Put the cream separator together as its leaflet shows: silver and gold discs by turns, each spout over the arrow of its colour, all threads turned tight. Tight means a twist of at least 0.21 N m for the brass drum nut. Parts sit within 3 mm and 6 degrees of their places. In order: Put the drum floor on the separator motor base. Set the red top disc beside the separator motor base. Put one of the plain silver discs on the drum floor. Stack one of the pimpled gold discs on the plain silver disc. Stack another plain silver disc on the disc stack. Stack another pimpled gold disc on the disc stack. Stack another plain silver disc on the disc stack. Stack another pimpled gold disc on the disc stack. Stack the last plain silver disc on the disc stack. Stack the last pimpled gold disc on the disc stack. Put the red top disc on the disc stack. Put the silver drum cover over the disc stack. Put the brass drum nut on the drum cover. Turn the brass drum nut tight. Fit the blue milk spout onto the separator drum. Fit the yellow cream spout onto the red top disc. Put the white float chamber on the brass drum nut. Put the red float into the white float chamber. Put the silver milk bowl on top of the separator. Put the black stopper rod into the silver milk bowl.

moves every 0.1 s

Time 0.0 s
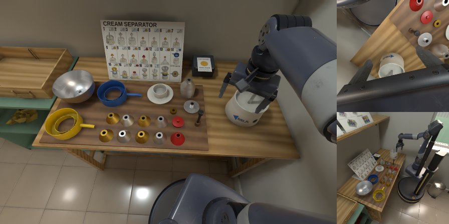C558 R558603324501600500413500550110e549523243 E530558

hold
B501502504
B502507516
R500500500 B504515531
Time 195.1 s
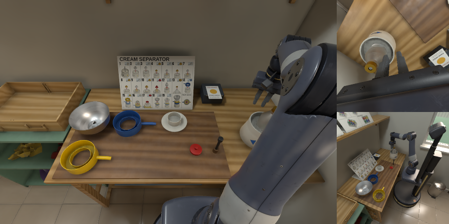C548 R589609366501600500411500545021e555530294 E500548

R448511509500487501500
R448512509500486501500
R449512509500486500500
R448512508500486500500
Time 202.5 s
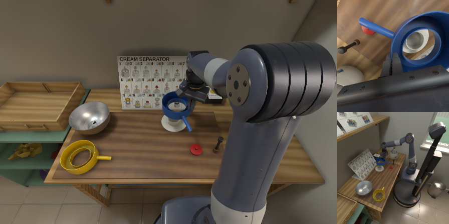C548 R527622369500600500414500551003e535529295 E500548

R534485489500518500500
R534486490500518500500
R534485490500518500500
R534485489500518500500
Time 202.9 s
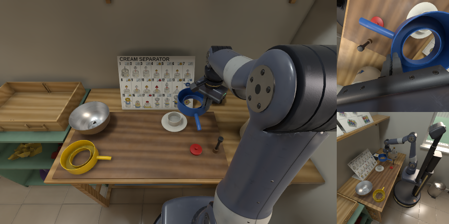C548 R541616365500600500430500572003e539526289 E500548

R534485489500519499500
R533486490500518499500
R534486490500518500500
R534486490500519500500
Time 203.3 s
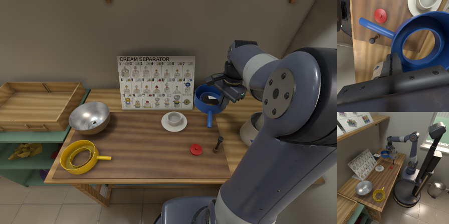C548 R556610361500600500453500588003e542525284 E500548

R534485490500519500500
R534485490500518500500
R534486490500518500500
R533486490500518499500
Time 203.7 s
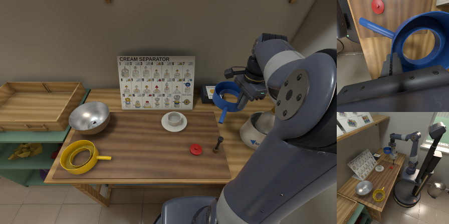C548 R570604357500600500480500598003e544525281 E500548

R534485490500518499500
R534486490500518500500
R534486490500518500500
R533487490500518500500
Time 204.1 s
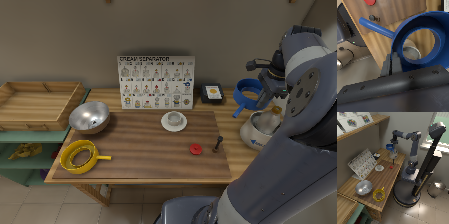C548 R585598353500600500507500600003e547525280 E500548

R533488489500519500500
R533491490500518499500
R533496490499517499500
R531502491500517500500
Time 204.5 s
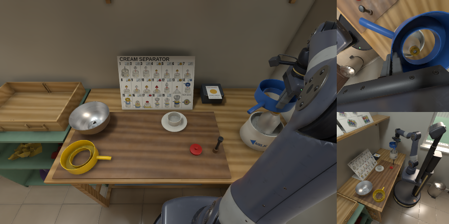C548 R599595349500600500534500594003e551525281 E500548

R523512493500513500500
R514522495500508500500
R507529497500504499500
R502532499
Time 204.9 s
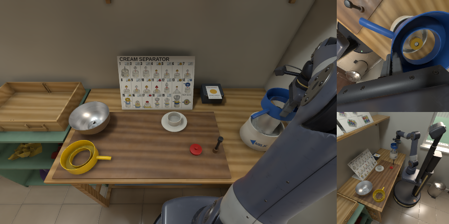C548 R605605347500600499544500590003e555526283 E500548

R500533500
R499533500
R499533499
R499531499
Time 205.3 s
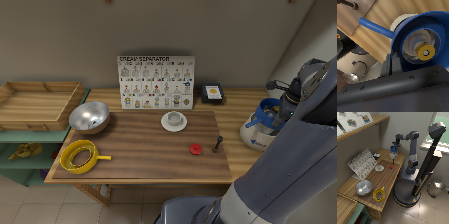C548 R605620347500600499544500590003e557528287 E500548

R500525499
R500517500
R500508500
hold
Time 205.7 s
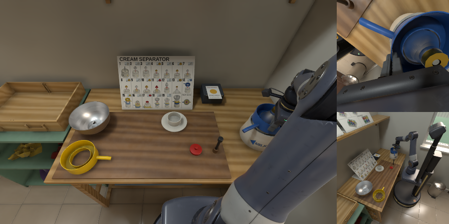C548 R605626347500600500544500590003e559529289 E500548

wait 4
R499500500
hold
hold
R500499500
hold
hold
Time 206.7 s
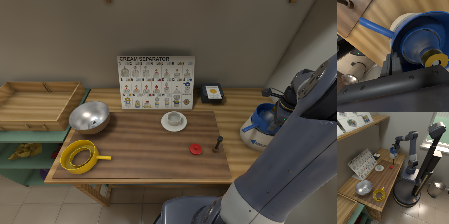C548 R604627347500600500544500590003e559529289 E500548

R500502500
R499505500
R499506500
R500506500
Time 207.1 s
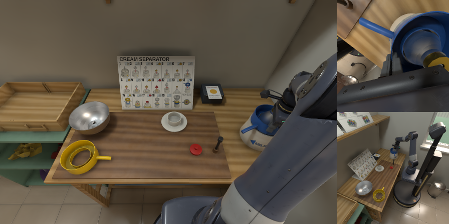C548 R604629347500600500544500590003e560529290 E500548

hold
R500500500501500500500
hold
hold
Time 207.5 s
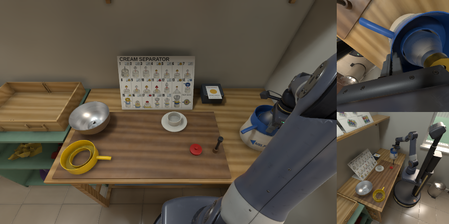C548 R604629348500600500544500590003e560529290 E500548

R500500499500500500514
hold
hold
hold
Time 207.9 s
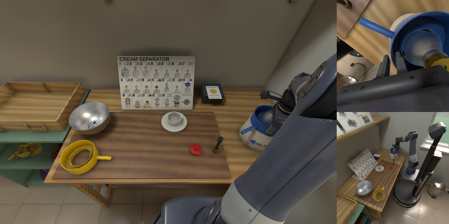C548 R604629347500600500544500590017e560529290 E500548

R500498500
R500493500
R499486500
R493477499500498500500
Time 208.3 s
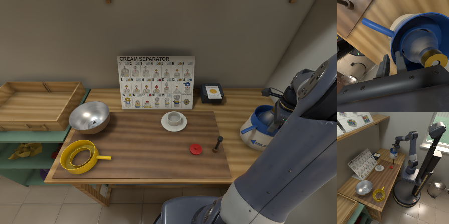C548 R604625347500600500544500590017e559529289 E500548

R485471499500495500503
R472475498500489500500
R460484497500485500500
R453494497500483500500
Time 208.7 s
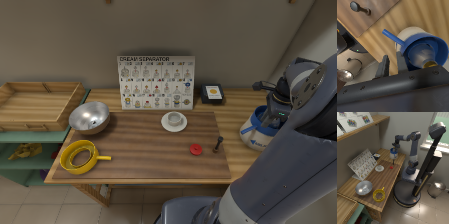C548 R590616347501600500528499596020e551526282 E500548

R450500497500482501500
R449505497500481501500
R450507497500482500500
R449507497500482500500
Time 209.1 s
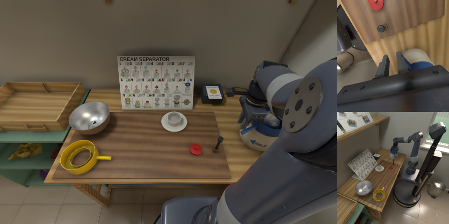C548 R569619345501600500500500600020e544524275 E500548

R448507497500481501500
R448507497500481501500
R449508497500481501500
R448508497500481501500
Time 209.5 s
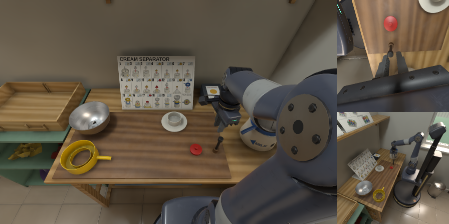C548 R547622344501600500472500596020e540523271 E500548

R448507497500481501500
R449507497500482501500
R449508497500482501500
R449508497500481501500
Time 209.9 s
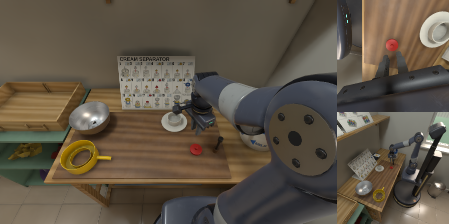C548 R525625342501600500447500585020e538523272 E500548

R449508497500481501500
R448507497500481501500
R449507498500482501500
R449508498500482501500
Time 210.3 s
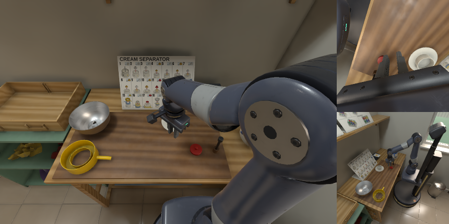C548 R503628341501600500425500566020e533524277 E500548

R450508497500482501500
R449508497500481501500
R448508497500481501500
R449508498499482501500
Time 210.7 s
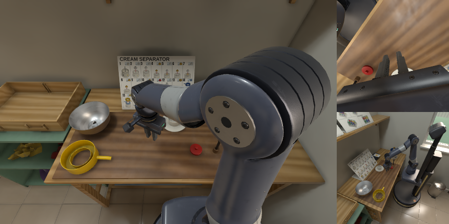C548 R481632339501600500410500543020e524526283 E500548

R449508498499482501500
R450508497500481501500
R450508497500481501500
R449508497500481501500
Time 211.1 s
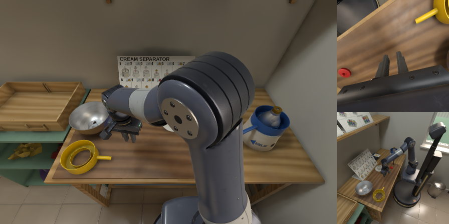C548 R459635338501600500401501516020e512531290 E500548

R450508497500482501500
R450507497500482501500
R450507497500481501500
R451508497500481501500
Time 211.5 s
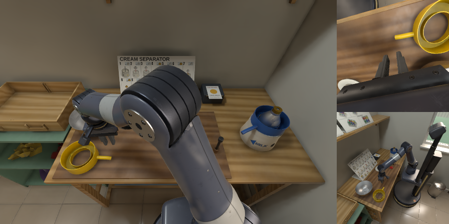C548 R437638336501600500401501488020e498538294 E500548

R452509497500482501500
R458509497500485501500
R468509498500488501500
R481509499500492501500
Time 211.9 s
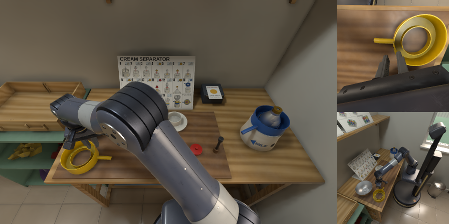C548 R420643335500600500406500467020e486548296 E500548

R492508499
hold
hold
hold
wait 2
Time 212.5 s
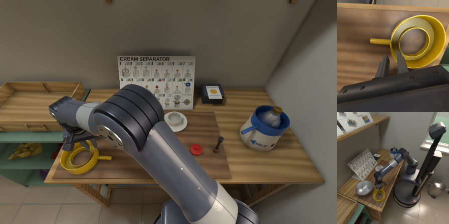C548 R419644335500600500406500466020e484550297 E500548

hold
R502499500
hold
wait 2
R502505500
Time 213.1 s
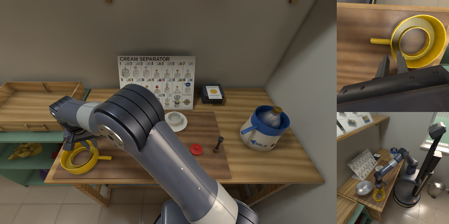C548 R419644335500600500406500466020e484549297 E500548

R503511501
R503519501
R502522500
R502519500
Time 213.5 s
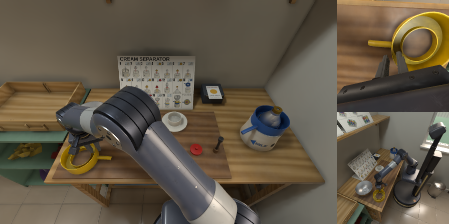C548 R420653336500600500406500466020e482552298 E500548

R501512500
R501505500
hold
hold
R501499499500500500480
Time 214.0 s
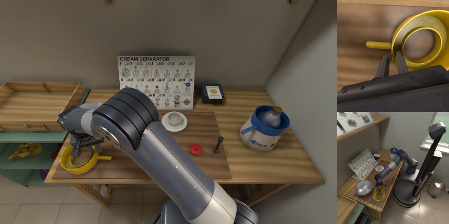C548 R420655336500600500406500466020e481553299 E500548

hold
hold
hold
hold
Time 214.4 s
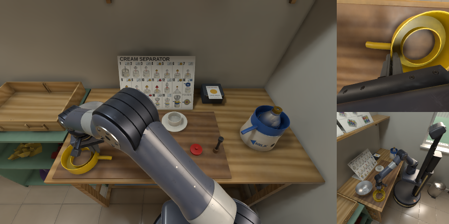C548 R420655336500600500406500466004e481553299 E500548

hold
R501494500
R503489500
R512485502500499500500
R524483504500498500500
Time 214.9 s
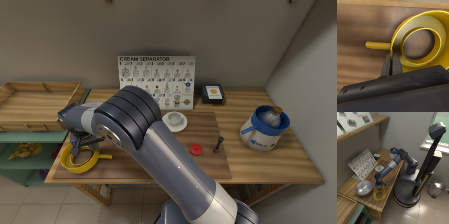C548 R422651336500600500406500465004e484551298 E500548

R537481506500498500500
R546481508500498500500
R550482509500497500500
R553483509500497500500
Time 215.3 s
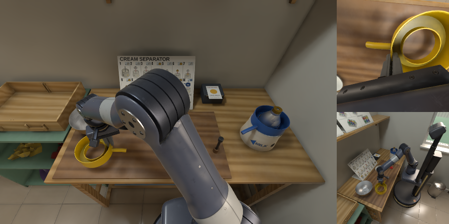C548 R440644340500600500408500462004e497541297 E500548

R553483508500497500500
R553483509500497500500
R552483509500497500500
R553483510500497499500
